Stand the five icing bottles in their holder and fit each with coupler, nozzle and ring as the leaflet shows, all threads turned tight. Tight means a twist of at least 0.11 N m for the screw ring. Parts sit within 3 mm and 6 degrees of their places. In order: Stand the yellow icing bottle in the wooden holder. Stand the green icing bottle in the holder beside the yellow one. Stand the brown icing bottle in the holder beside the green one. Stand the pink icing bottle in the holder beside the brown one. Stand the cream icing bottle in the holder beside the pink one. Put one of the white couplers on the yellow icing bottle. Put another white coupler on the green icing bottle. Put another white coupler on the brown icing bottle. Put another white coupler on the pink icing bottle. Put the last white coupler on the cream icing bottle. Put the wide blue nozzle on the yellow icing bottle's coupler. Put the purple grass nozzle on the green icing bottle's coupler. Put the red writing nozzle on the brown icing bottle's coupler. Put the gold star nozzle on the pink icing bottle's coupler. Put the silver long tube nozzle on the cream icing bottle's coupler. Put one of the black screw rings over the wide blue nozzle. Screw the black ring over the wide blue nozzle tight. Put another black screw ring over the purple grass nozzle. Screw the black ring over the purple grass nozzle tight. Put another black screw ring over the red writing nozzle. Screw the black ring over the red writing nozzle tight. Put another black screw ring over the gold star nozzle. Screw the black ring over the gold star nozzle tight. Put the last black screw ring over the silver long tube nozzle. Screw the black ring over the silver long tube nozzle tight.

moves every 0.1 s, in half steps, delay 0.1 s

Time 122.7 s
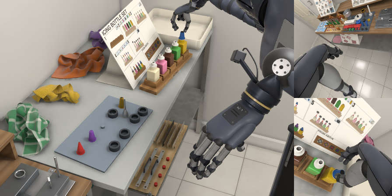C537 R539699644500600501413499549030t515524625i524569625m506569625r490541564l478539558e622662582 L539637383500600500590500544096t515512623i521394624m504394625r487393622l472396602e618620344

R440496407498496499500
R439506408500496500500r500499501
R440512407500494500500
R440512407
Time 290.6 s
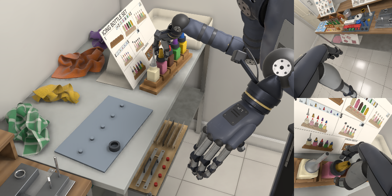C537 R518713607501600500429501571048t514515624i524578626m507578626r490540566l479539559e611681566 L539637383500600500590500544096t515512623i521394624m504394625r487393622l472396602e618620344

R497496501499404502500
R499496502499404502500
R501494503499406502500
R501494503499406502500e484436563
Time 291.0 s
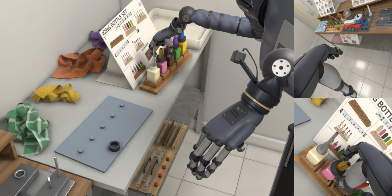C537 R518713607501600500400501507048t515515624i524578626m507578626r490540566l478539559e618664583 L539637383500600500590500544096t515512623i521394624m504394625r487393622l472396602e618620344

R499496502497404501500
R497496501497404501500
R496494500500404500500
R497494501500408500500
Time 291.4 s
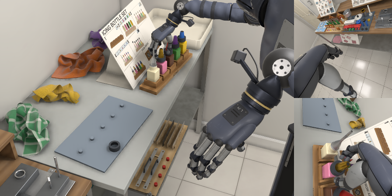C537 R518712607501600500420501440048t515515624i524578626m507578626r490540566l478539559e607655594 L539638383500600500590500544096t515512623i521394624m504394625r487393622l472396602e619620344

R499496502499438502500
R500498500499474502500
hold
hold
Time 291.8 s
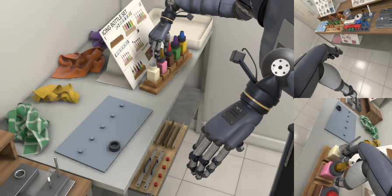C537 R518711607500600500440500420048t515515624i524578626m507578626r490540566l478539559e600653596 L539638383500600500590500544096t515512623i521394624m504394625r487393622l472396602e619620344

R500476500t500498500i500503500m500502499
R498450499t500494500i500506500m500506499
R495424490e504498500
R493410481m500504500
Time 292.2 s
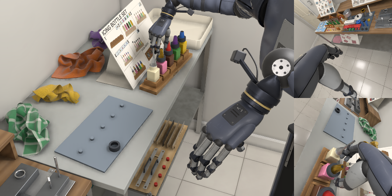C537 R517701606500600500440500420057t514511624i524582626m507583625r490540566l478539559e601652597 L539638383500600500590500544096t515512623i521394624m504394625r487393622l472396602e618620344

R487414464e496496502
R482432446e484512495
R472460428500498500500e479522492
R464488417
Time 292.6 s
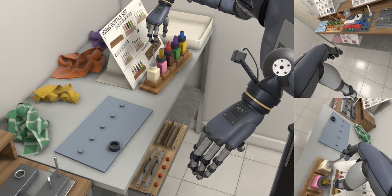C537 R513687595500600500440500420059t514510624i524583625m507584625r490540566l478539559e598654596 L539638383500600500590500544096t515512623i521394624m504394625r487393622l472396602e618620344

R463510409500496500500
R461526403
R462536401498496499500
R462538401
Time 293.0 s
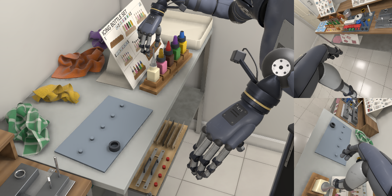C537 R505691575501600500443501418059t514510624i524583625m507584625r490540566l478539559e593657595 L539637383500600500590500544096t515512623i521394624m504394625r487393622l472396602e618620344

R461540403499496502500
R461540403499496502500
R463540404499496502500
R461540403499496502500
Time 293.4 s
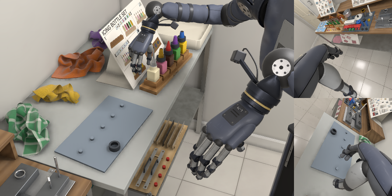C537 R497700553501600500445501417059t514510624i524583625m507584625r490540566l478539559e583660593 L539637383500600500590500544096t515512623i521394624m504394625r487393622l472396602e618620344

R461540403499496502500
R461540403499496502500
R461540403499496502500
R461540403500496500500
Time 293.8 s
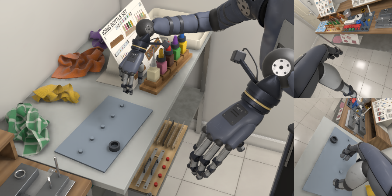C537 R488709532500600500448500415059t514510624i524583625m507584625r490540566l478539559e569663588 L539637383500600500590500544096t515512623i521394624m504394625r487393622l472396602e618620344

R461540403500496500500
R461542403
R462544401499498502500
R463546404499496502500e457544417
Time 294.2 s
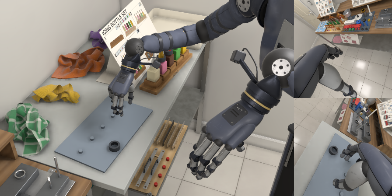C537 R480718511501600501450501414059t514510624i524583625m507584625r490540566l478539559e556671574 L539637383500600500590500544096t515512623i521394624m504394625r487393622l472396602e618620344

R464550410499496502500e464538414
R469556417
R479554440
R488546467
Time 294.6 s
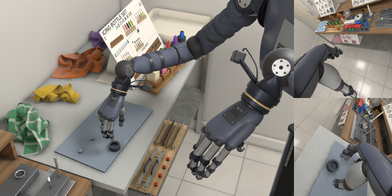C537 R473729494501600500452501413059t514510624i524583625m507584625r490540566l478539559e549678557 L539638382500600500590500544096t515512623i521394624m504394625r487393622l472396602e618620344

R496526488
hold
R502502501500498500500
hold
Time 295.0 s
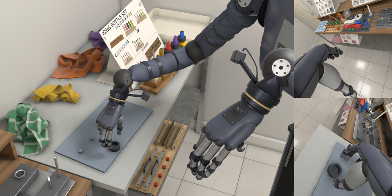C537 R472732492500600500452500412059t514510624i524583625m507584625r490540566l478539559e549679555 L539637383500600500590500544096t515512623i521394624m504394625r487393622l472396602e619620344

R500500500500500500500
R500502500t501506500i500496500m500496500
R499514502i500495500m500495500
R501526503t500506500i500495500
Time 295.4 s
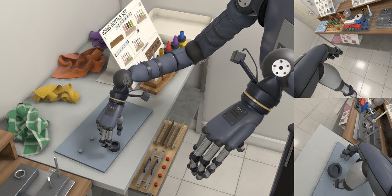C537 R472734492500600500452500412053t515513624i524580626m507581625r490540566l478539559e549679555 L539638382500600500590500544096t515512623i521394624m504394625r487393622l472396602e619620344

R502528501t500505500i500495500m500495500
R503526499i500495500m500495500
R501518498t500504500i500495500m500495500
R500512500t500504500i500494500m500495500
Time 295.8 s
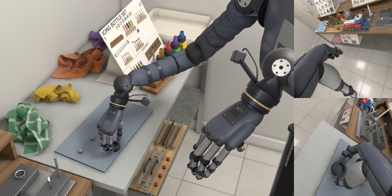C537 R472739492500600500452500412042t515518624i524575626m507575625r490540566l478539559e550680553 L539638383500600500590500544096t515512623i521394624m504394625r487393622l472396602e619620344

Rt500504500i500494500m500495500
Rt500499500i500494500m500495500
Rt500502500i500499500m500499500
Rt501509499i499497499m500498499r500500499l501500499
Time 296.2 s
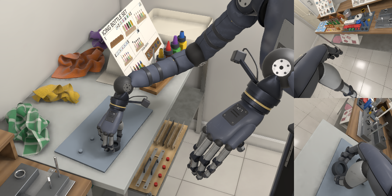C537 R472740492500600500452500412038t515517625i524570626m507571625r490540566l478539559e550680553 L539637383500600500590500544096t515512623i521394624m504394625r487393622l472396602e619620344

R501498503t501516497i499496498m500497498r500500497l501500497
R506482513t501516497i499494498m499495498
R511464528t501515497i499492498m499493498r500500497
R518450554500496500500r500500497l500500498
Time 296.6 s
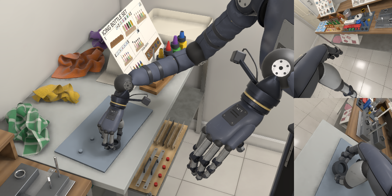C537 R473736495500600500452500412036t515521624i524571625m506572625r490540563l479539557e551679557 L539638382500600500590500544096t515512623i521394624m504394625r487393622l472396602e619620344

R528444576l500500498
R532444588500494500500r500500497l501501498
R533448591500494500500r500500497l501501498
R535450592498494499500
